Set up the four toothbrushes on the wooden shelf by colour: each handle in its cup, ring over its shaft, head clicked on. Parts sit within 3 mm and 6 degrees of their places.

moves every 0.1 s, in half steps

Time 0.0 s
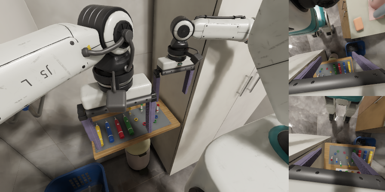C540 R529599362500600500407500463128e604536358 L489586302500600500407500463128e448532240

hold
hold
L504502500501496497500
L509502501500492494500
L515504501500488489500e501500491
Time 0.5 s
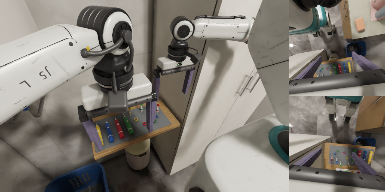C540 R529599362500600500407500463128e604536358 L490586302502600500408502460128e448533240

L522506502501482485500e503500484
L529504502501476480500e502502482
L532502505502470476500e500504478
L538500509500464472500e500506477
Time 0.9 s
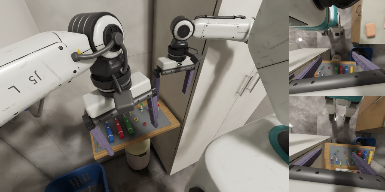C540 R529599362500600500407500463128e604536358 L496587303517599503418515444128e448533236

L544496513500460466500e501508474
L545490517498456462500e501510470
L545484523497450458500e501510470
L546476530495444453500e501514468
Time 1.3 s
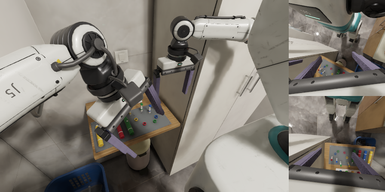C540 R529599362500600500407500463128e604536358 L506585307542590512450534420128e449535230

L542466538492440445500e500518466
L536456544488438440500e500520466
L524446553485436437500e498522467
L511438558483434432500e498526467
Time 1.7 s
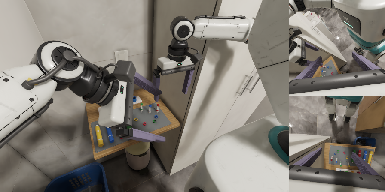C540 R529599362500600500407500463128e604536358 L513575317567567532510535407128e449539223

L494434562481432426500e500528466
L475432565477432421500e499532468
L457434568473434416500e498534471
L436440567471438413500
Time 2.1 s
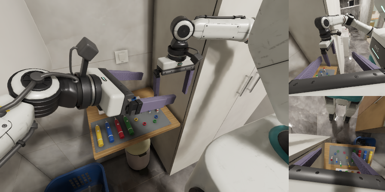C540 R529599362500600500407500463128e604536358 L508560331573531561566493425128e449545216

L417450563470440409500
L402466557469442407500
L392486549468446405500e497538480
L387506545466448404500e492542486
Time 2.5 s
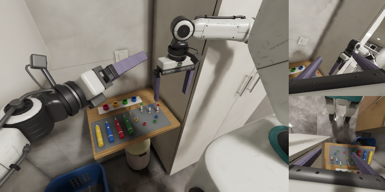C540 R530599362500600500407500463128e604536358 L487553344551503586561429466128e448553211

L386530537465452402500
L390550527468456403500
L398570519467458408500
L411588512466460410500
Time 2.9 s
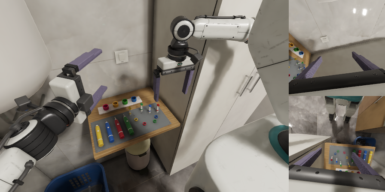C540 R529599362500600500407500463128e604536358 L463563350519501598499400501128e447560209

L427600504467462414500
L443606496468464420500
L460610490468466427500
L473610485468470433500
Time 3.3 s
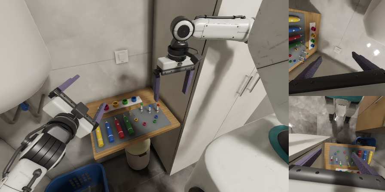C540 R529599362500600500407500463128e604536358 L449586350497521598437423514128e446568209

L487606482470472439500e495512508
L498600477471474445500e494518507
L505588474473476452500e495516504
L510578475476480458500e495512504
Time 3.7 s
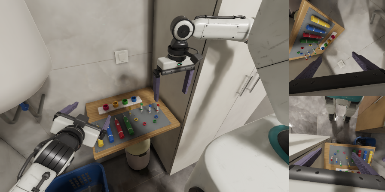C540 R529599362500600500407500463128e604536358 L448608345492543590409461511128e445571210

L512568476478484465500e496512506
L511554479481486473500e496510506
L511542483485488478500e497508508
L510528488490492485500
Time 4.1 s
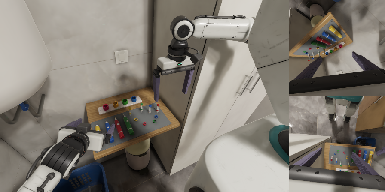C540 R529599362500600500407500463128e604536358 L451621340494557582401484504128e444573211

L507518491493496492500
hold
L500502500
L500500500500500500500
L500500500
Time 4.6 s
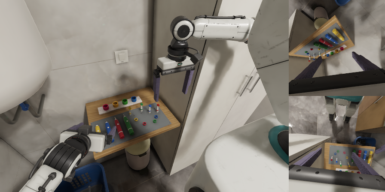C540 R529599362500600500407500463128e604536358 L452623339495560580401488502128e444573212

hold
B494500500
B480500500
B465500500
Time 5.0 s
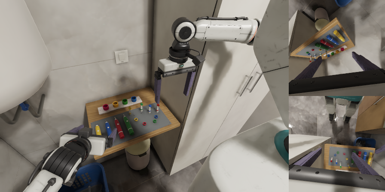C540 R531599357500600499407500463128e606536354 L454624335495560580401488503128e445573208

L502496493 B454500500
B450500500
B453500500
B464500500
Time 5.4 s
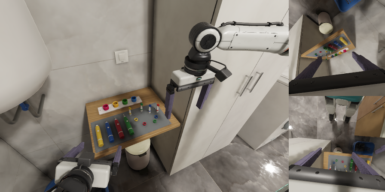C540 R540598336500600500407500463128e613536335 L462623314495560580401488502128e453573189

B479500500
B495500497
B505500488
B510500476
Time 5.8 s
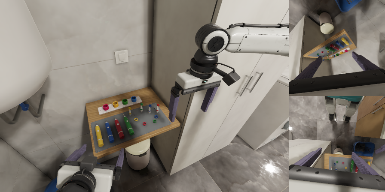C540 R543599336500600500406500465128e617536330 L464623315497560580401488505128e454573186

L501500504 B512500462
R502500499 B514499450
R503500501 B517499441
B519499435
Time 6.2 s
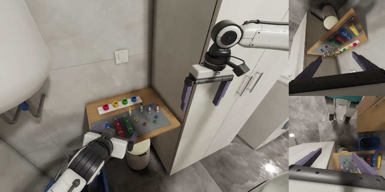C540 R558599348500600500402500481128e629536330 L477623340510560580403488521128e446573212

L503500501 B520499430
B520498428
R502500499 B520498429
B519499433
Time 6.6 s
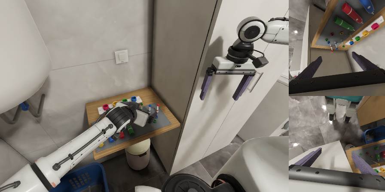C540 R582599359500600500400500503128e647536326 L502623370527560575410488542128e443574252

R500500500 B517499440
B515499449
B512499460
L497500499 B508500472
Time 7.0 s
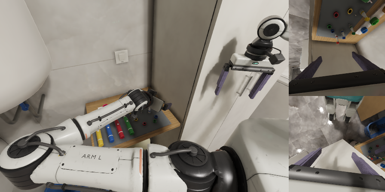C540 R599599364500600500402500518128e660536321 L521623386538560570417488555128e446574281

R497500499 B504500485
R496500500 L495498498
hold
hold
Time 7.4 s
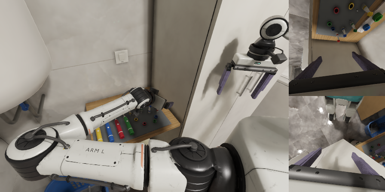C540 R600599364500600500402500519128e661536320 L523623388539560570418488556128e447573285

R500500500
L500502500
hold
hold
hold
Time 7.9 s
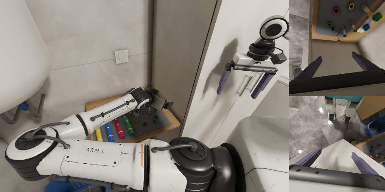C540 R600599364500600500402500519128e661536320 L523623388539560570418488556128e447573285

L480508493489494500460
L458516484478488500460
L445518480472484500460
L440520478468482501460
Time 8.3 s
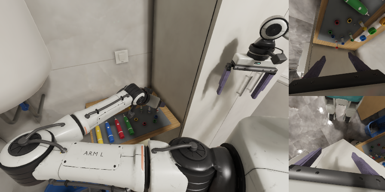C540 R600599364500600500402500519128e661536320 L513627384533571562413497549088e447572282

L440522476467480502460
L440522476468480501460
L441520473468482501460
L441520473467482502478
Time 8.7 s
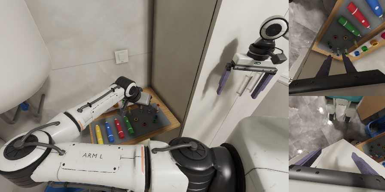C540 R600599364500600500402500519128e661536320 L499631378524585547407507535041e447571281

L439522474467482502500
L439522474468482501500
L441520473468480501500
L441518473468480501500
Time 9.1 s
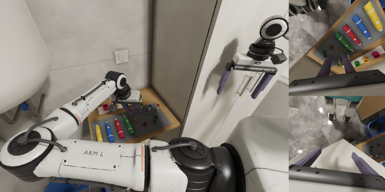C540 R600599364500600500402500519128e661536320 L486636372518594527403514518041e447571283

L441520473467482502500
L443520473467482502500
L443518473468480501500
L443518473468480501500
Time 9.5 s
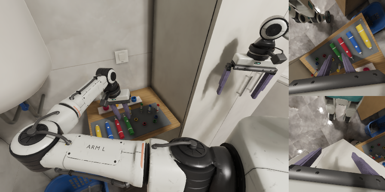C540 R600599364500600500402500519128e661536320 L473640366516599505401516500041e447572288

L443518473467482502500
L443518473467482502500
L443518473468482501500
L443516473468482501500
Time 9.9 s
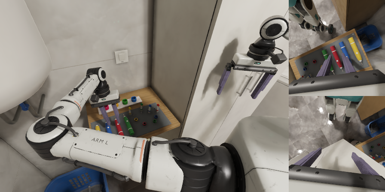C540 R600599364500600500402500519128e661536320 L460644360517597482403513482041e448575295

L443516473469482503500
L443518474467482504500
L445518474467482502500
L448518475468482501500
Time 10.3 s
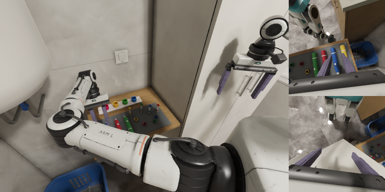C540 R600599364500600500402500519128e661536320 L448648354520590461406506466041e451580306

L453518477473484502500
L463518482477488502500
L479510491486492503500
hold
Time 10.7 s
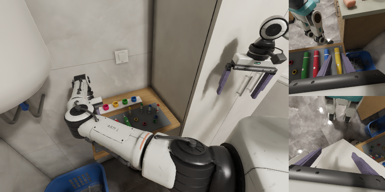C540 R600599364500600500402500519128e661536320 L441651350524584450410500457041e456584315

hold
hold
L500514500e500496500
L501528502
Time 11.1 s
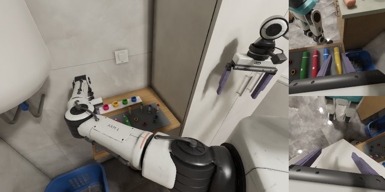C540 R600599364500600500402500519128e661536320 L441652350523584451409500458041e456584315

L501534502
L500536500
L500532500
L498526501
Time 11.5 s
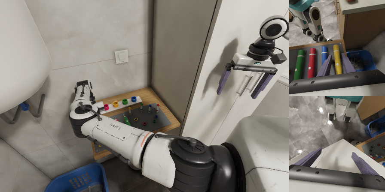C540 R600599364500600500402500519128e661536320 L441660350523584451409500458041e457586317

L500514500
L500506500
hold
hold
L500498500500500500460
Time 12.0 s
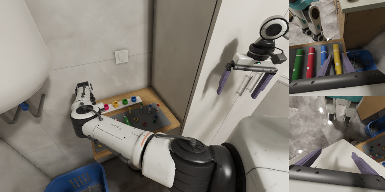C540 R600599364500600500402500519128e661536320 L441661350523584451409500458041e457587318

hold
L500500500
hold
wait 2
L500498500
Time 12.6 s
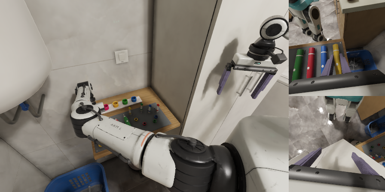C540 R600599364500600500402500519128e661536320 L441661350523584451409500458024e457587318

L501482502505502502500
L500466506512502504500
L501458515522502507500
L503458525530502510500
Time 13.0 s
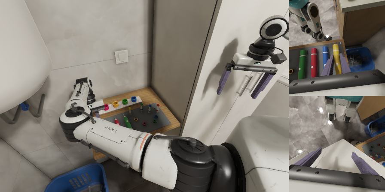C540 R600599364500600500402500519128e661536320 L441655352519589459409501459024e453582310

L506462534532502511500
L509466541534502511500
L511472547534502511500
L512474549534502511500
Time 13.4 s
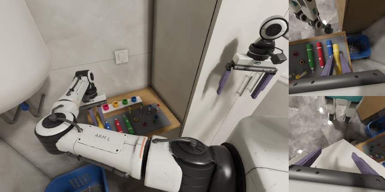C540 R600599364500600500402500519128e661536320 L443647361509598483408502461024e449576299

L512478553535502513500
L512480555535502513500
L512480555535504513500e494494472
L512482553535504513500e495498474
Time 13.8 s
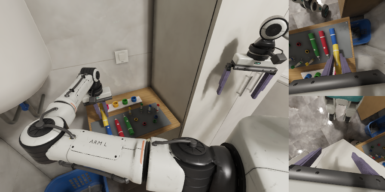C540 R600599364500600500402500519128e661536320 L446643373499600509407502464024e447573292

L512484555534502511500
L512486555534502511500
L510488556535504513500
L511488558535504513500
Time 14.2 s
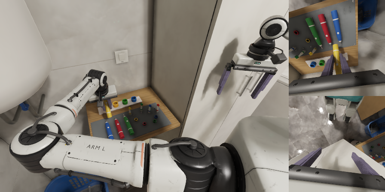C540 R600599364500600500402500519128e661536320 L448640386490593535406503467024e447572287

L511488558533502513500
L510490556535502513500
L510492556535504513500
L509494557535502513500
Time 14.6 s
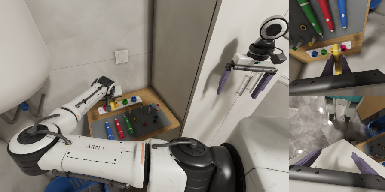C540 R600599364500600500402500519128e661536320 L451638399483579558405502469024e447572287

L509500557535502513500
L505504554535504513500
L503508546530504512500
L498512535525502510500
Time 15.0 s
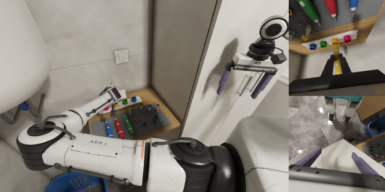C540 R600599364500600500402500519128e661536320 L452638410478560577404500472024e447574290

L497508520515500505500
L498502507505500502500
hold
hold
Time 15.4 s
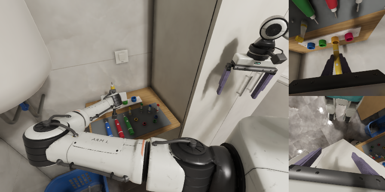C540 R600599364500600500402500519128e661536320 L452640413477555580404500472024e447575292

L497512499
L497524499500502500500
L499528498
L499528498
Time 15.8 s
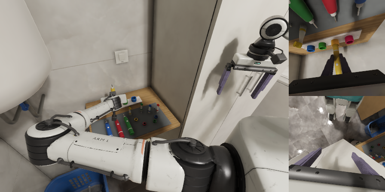C540 R600599364500600500402500519128e661536320 L452644413477555581404500473024e448576293

L500526500
L500522500
L500514500
hold
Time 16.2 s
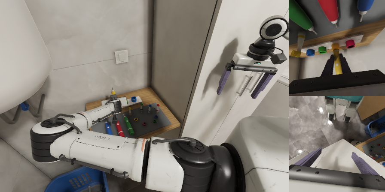C540 R600599364500600500402500519128e661536320 L452649413477554581404500473024e448577295

hold
L500500500500500500517
hold
hold
hold
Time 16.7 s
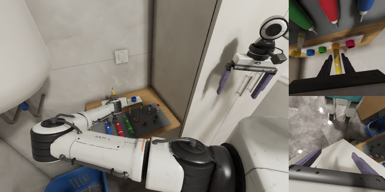C540 R600599364500600500402500519128e661536320 L452649413477554581404500473041e448577295

L501498497
L504490483
L508480469499500498500
L507480463492500497500
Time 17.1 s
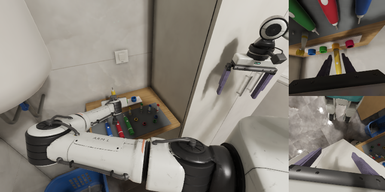C540 R600599364500600500402500519128e661536320 L453646409478555581404500473041e447575291

L505486464483498494500
L504496464475496490500
L503504463470498488500
L500506461466498489500
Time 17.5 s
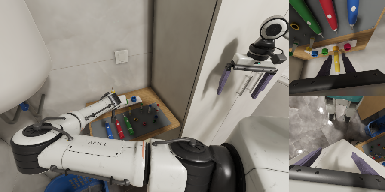C540 R600599364500600500402500519128e661536320 L453645401480569569404502471041e447571287

L498508462465498487500
L503510463467498487500
L503510463467498487500
L500508461465498487500
